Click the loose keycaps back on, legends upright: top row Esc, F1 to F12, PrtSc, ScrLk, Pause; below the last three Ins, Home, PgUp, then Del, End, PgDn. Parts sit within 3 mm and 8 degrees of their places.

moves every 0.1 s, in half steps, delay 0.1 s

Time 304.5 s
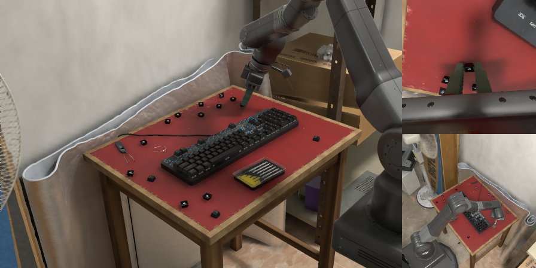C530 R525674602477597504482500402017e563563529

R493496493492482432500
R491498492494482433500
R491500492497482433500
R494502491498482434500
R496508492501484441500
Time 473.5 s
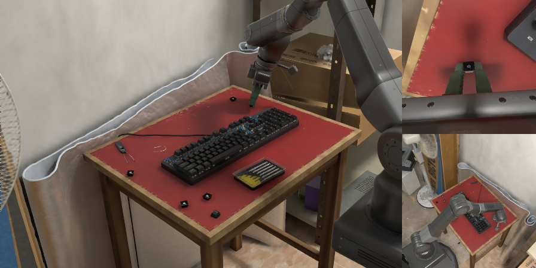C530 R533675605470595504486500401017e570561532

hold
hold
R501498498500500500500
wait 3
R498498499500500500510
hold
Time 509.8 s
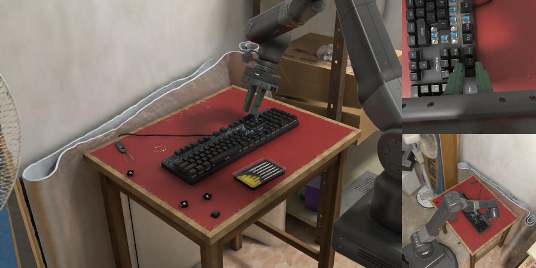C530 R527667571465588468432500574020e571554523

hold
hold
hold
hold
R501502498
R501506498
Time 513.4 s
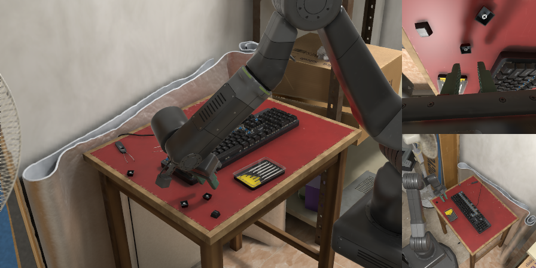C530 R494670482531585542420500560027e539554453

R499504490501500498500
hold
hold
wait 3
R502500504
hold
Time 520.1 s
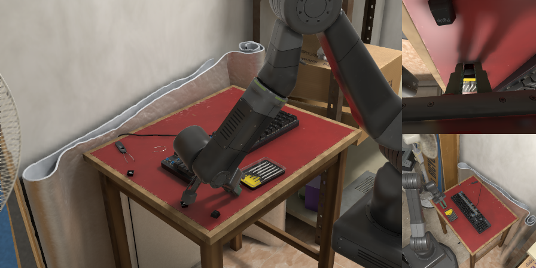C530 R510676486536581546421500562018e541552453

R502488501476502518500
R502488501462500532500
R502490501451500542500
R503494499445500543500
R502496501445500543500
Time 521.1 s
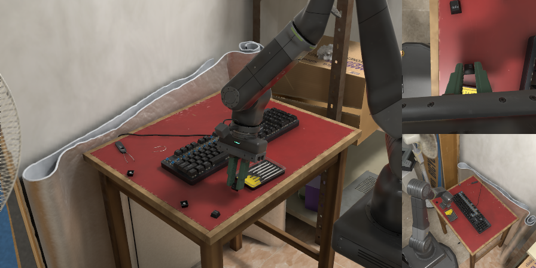C530 R511674486474591467422500562018e563540481

R498506499458500534500
R498508499473498523500
R499506497486498510500
R501502498495500504500
hold
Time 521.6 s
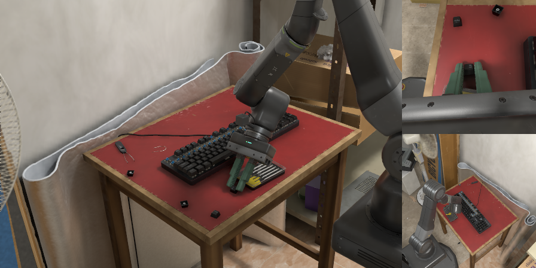C530 R510676487456571445422500562018e559545495

hold
R501500498
hold
R501500498500500500509
hold
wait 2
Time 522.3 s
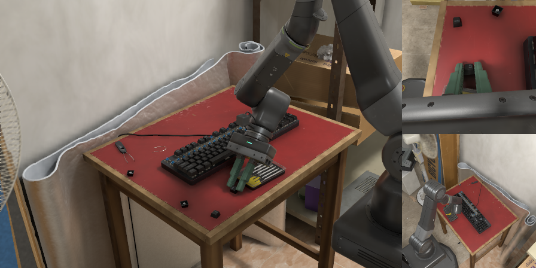C530 R510676486456571445422500563027e559546495

hold
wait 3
R501500498500498500500
R502500497
hold
hold
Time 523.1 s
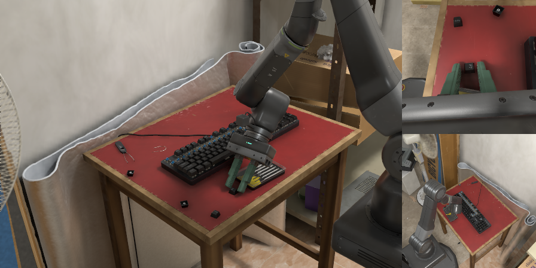C530 R511676486456571445421500562027e558546495

hold
R498500496512502489500
R496500492523502479500
R493498488530502477500
R496498492529502478500
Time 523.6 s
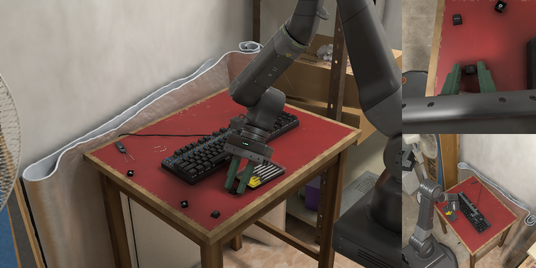C530 R510677485465583456422500563027e560542486

R496498495518502488500
R498498499
hold
hold
R503500499500500500487
hold
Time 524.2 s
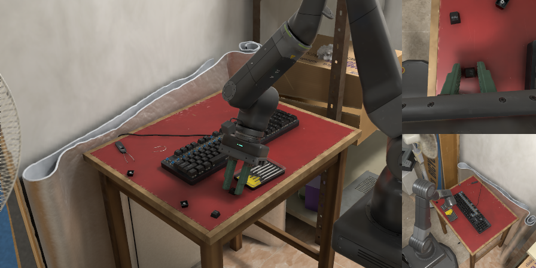C530 R509676484469588463423500563027e561541481

hold
hold
R500498500
R500492500500500500497
R501484503
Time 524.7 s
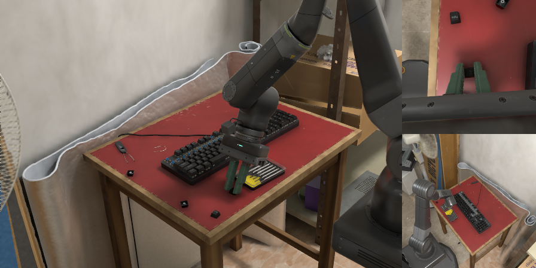C530 R509676484470588463423500563016e562540481

R498474518
R493464539500502500500
R485458569500506500500
R480456595500508500500
R478462613500508500500
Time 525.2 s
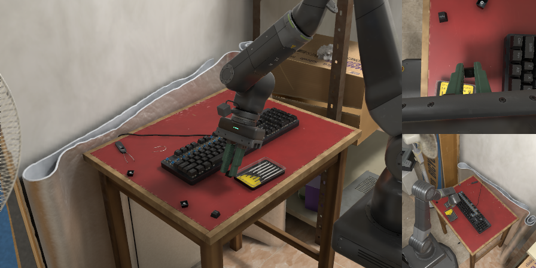C530 R506668495469588464424500566016e566539482

R476472619500508500500
R475482618500510500500
R475490618502510501500
R475502618502510501500
R477512610500508500500
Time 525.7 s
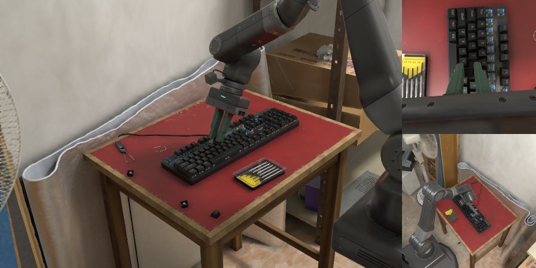C530 R500662527466588467430500572016e564543495

R484520583500506500500
R491522549502504501500
R497514522
hold
hold
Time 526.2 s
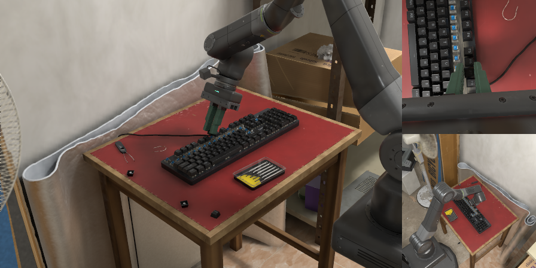C530 R496667543464588468433500574016e558551507

hold
hold
R501502498500502500500
R501506498
R500510500
R500510500
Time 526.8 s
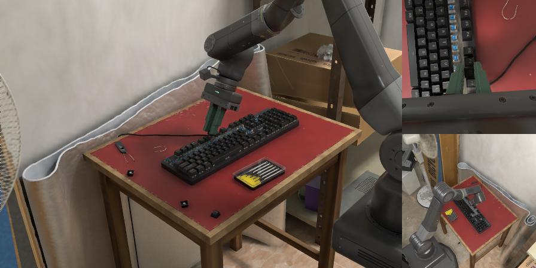C530 R496668543464588468434500575016e558551508

R501508498
R501506498
hold
hold
hold
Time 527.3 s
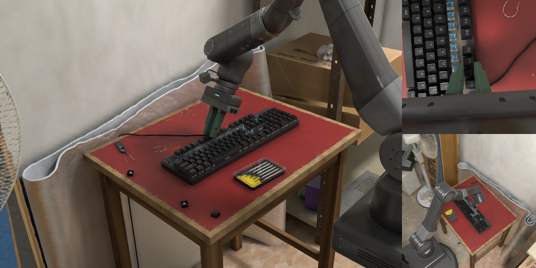C530 R496670543464588468434500575016e557552508

R503498499500500500504
hold
R501496498
R501492498
R501488498
R501486498
R501490498
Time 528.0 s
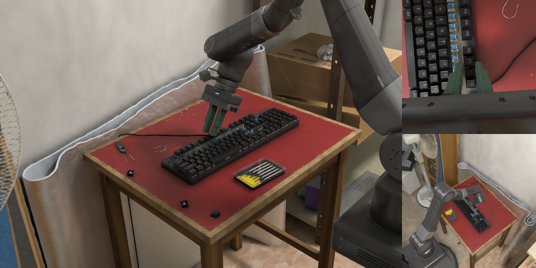C530 R496668543464588468434500575020e558551508

hold
hold
R500498500500500500480
hold
hold
hold
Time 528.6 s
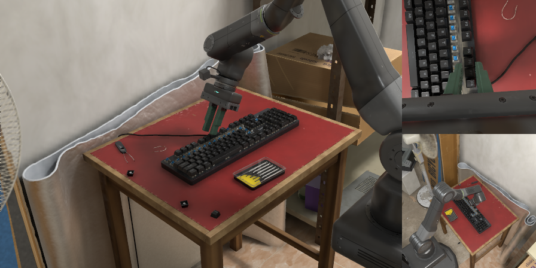C530 R496667543464588468434500575020e558551507

hold
hold
hold
R503504499
R503510499
R501516498
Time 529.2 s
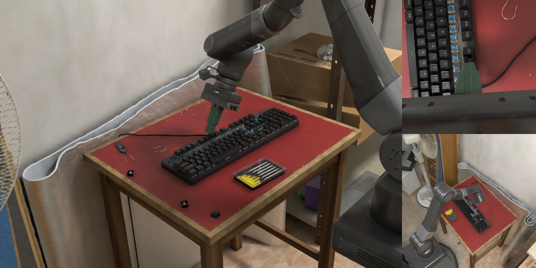C530 R496668543464588468434500575000e558551508

R501520498
R501520498
R501522498
R501512498
R501500498
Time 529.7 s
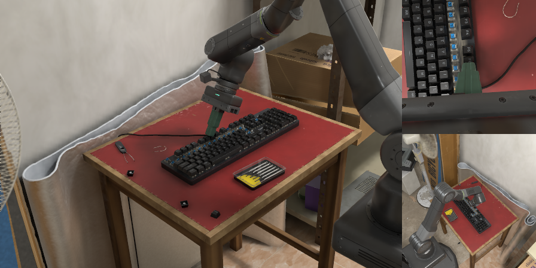C530 R496670543464587468434500575000e557552509

R501490498
R501480498
R501482498
hold
hold
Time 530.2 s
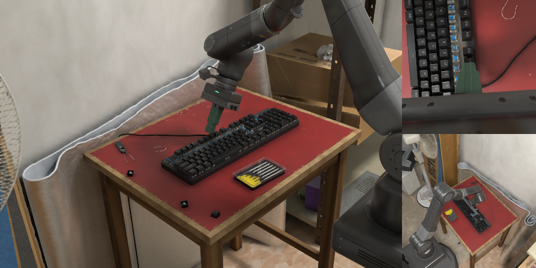C530 R496667543464588468434500575000e558551507

R491492492505488496527
R481486485510472492500
R465484477515456488500
R457488471522444486500
R453492466526438486500
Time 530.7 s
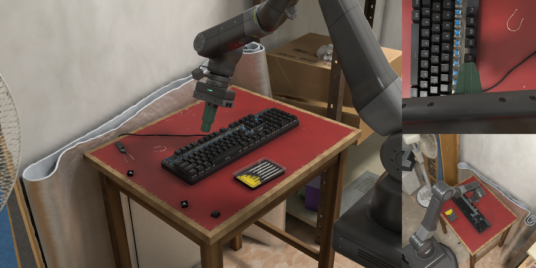C530 R492665541475591468421500561008e554552504

R453494466527438489500
R453496469527438492500
R453498469528436494500
R453500469529436500500
R453500469529438503500
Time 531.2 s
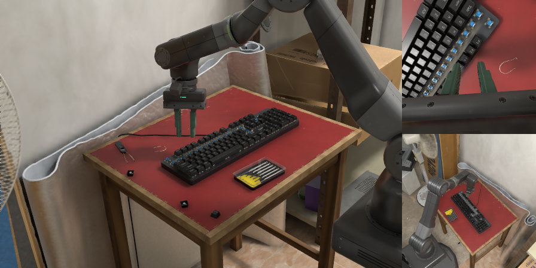C530 R478664531500599488400500501027e541556492

R453502469528438504500
R453502469528438509500
R453504469527438513500
R455504470525438517500
R455506470522438517500
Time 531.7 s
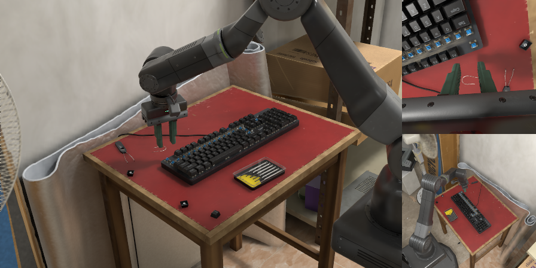C530 R466664524494599510413500451027e538555483

R455506470520438520500
R453506469518438524500
R453508469517438525500
R452512471513438528500
R456514473508440527500
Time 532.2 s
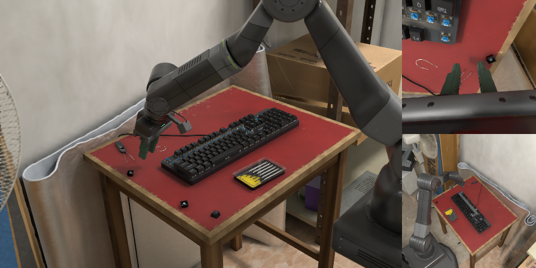C530 R451667515464592516460500408027e538555477

R466514480506450523500
R475514483503464517500
R488508489502482508500
R498502496501494503500
R503498499
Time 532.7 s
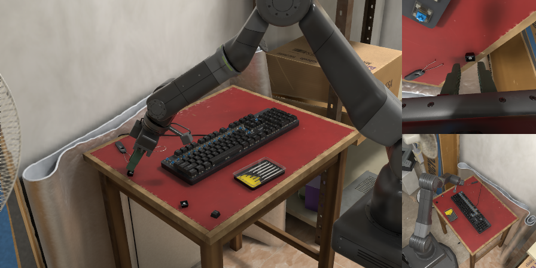C530 R444671510447585504492500400027e536557479

hold
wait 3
R504498501
hold
hold
hold
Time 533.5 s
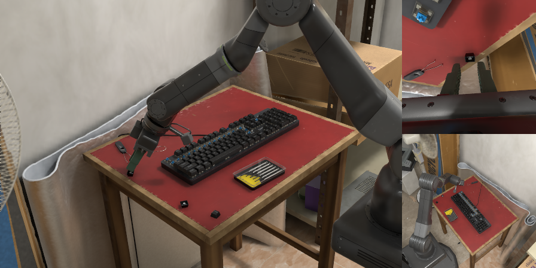C530 R444671510447585504493500400027e536557479

R501510498500498500500
R501522498
R501524498
R501520498
R501510498
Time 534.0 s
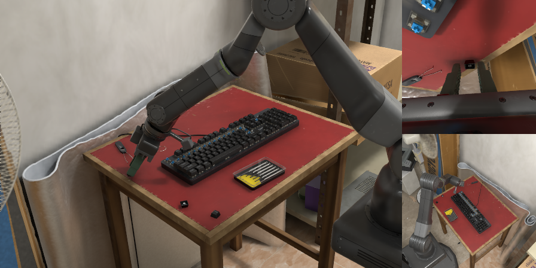C530 R444675510447585504494500400027e534559479

hold
R503498499
hold
R503498499499498502488
hold
R502496501500500500500
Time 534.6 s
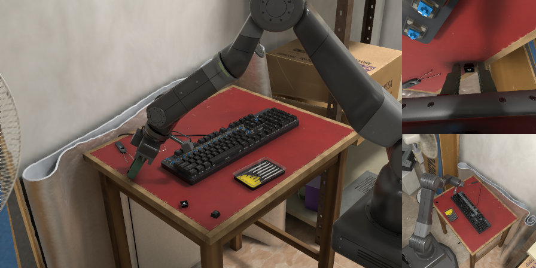C530 R444677510447585503495500400027e533559480

hold
hold
R511488509500498493500
R522478522498494482500
R539474543498490463500
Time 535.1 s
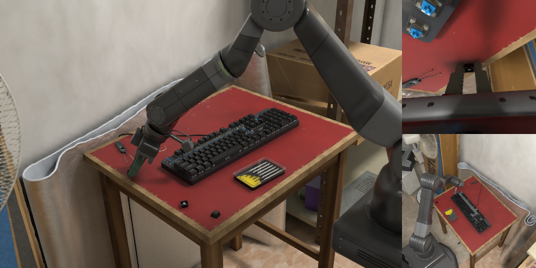C530 R445676510449586503495500400018e534559480

R556476561500484445500
R567482573502482436500
R572488576504482433500
R573496578507482432500
R573500578509482432500
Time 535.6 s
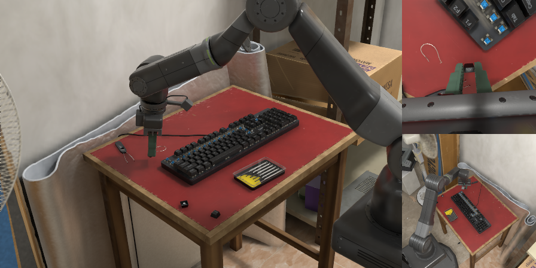C530 R461670529500600500510500401018e529566490

R573504578512482431500
R570510575513482434500
R564520569514482440500
R555526558513484448500
R534524535509490468500
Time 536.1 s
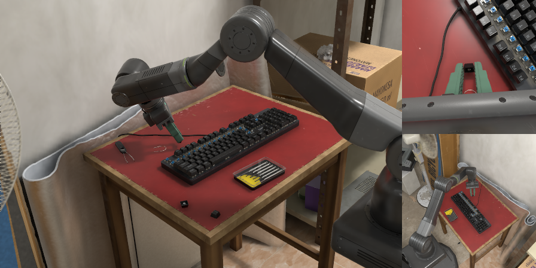C530 R478673548554583514526500403018e517586497

R516518516504496486500
R507508504
hold
hold
R502498501
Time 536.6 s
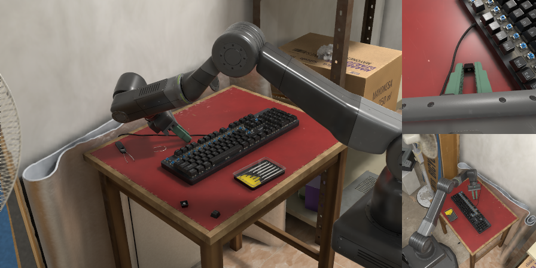C530 R481675551562577518529500404018e515590498

hold
hold
hold
hold
R501500498500500500509
hold
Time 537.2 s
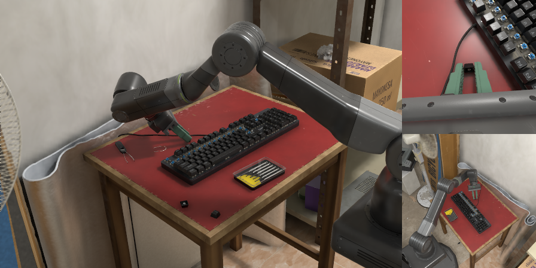C530 R481675551562577518529500404018e516590498

hold
hold
R503498499499500504500
R504498501496500517500
R506498502491500532500
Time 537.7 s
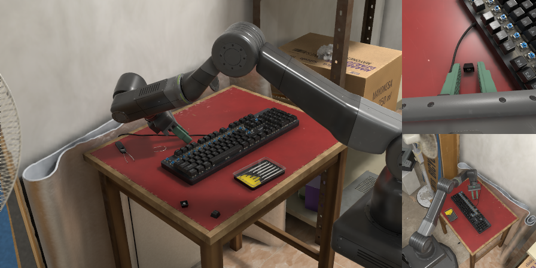C530 R481675551561577518529500404027e516589498

R506496502485500552500
R502492501481500564500
R500490500480500570500
R501494498480500570500
R501496498478500569500
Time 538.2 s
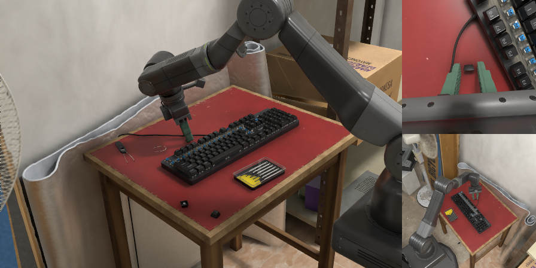C530 R481675551512599504529500404027e536564501

R500498500478500569500
R501500503480500570500
R502502501480500566500
R502504501486500551500
R499504502491500532500
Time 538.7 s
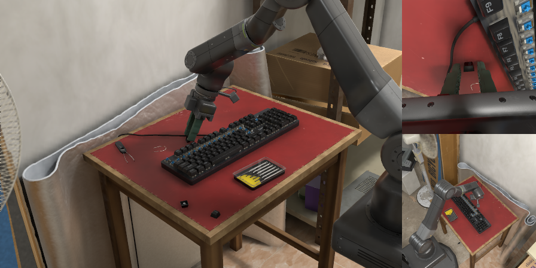C530 R481675551458590487529500404027e550557508

R500502500494500516500
R501500498498500506500
hold
hold
hold
